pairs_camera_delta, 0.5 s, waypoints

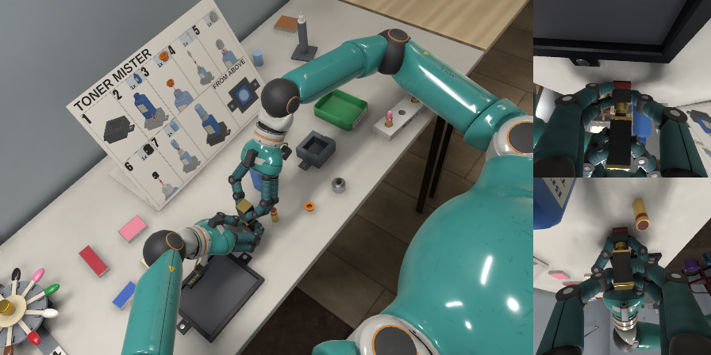R -40 61 933, -28 88 39, 75 45 -48, 18, tips 0 -17 144, 12 18 146, -12 18 146. L -40 104 977, 57 -9 82, -75 -47 47, 18, tips 0 17 145, 12 -19 146, -12 -18 146. Base. Camera 1665, -14 -58 -81

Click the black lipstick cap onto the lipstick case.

R: position x=+2 y=+3 z=+4 grip=-15 thumb thumb_x=+0 thumb_y=+32 thumb_z=-18 index index_x=+0 index_y=-27 index_z=-12 middle middle_x=+0 middle_y=-27 middle_z=-13 | L: position x=+0 y=+0 z=+1 rotation rx=-0.1 ry=+0.0 rz=+0.0 grip=-15 thumb thumb_x=+0 thumb_y=-32 thumb_z=-17 index index_x=+0 index_y=+28 index_z=-14 middle middle_x=+0 middle_y=+27 middle_z=-13 | base forward=+0 left=+0 turn_left=+0.0
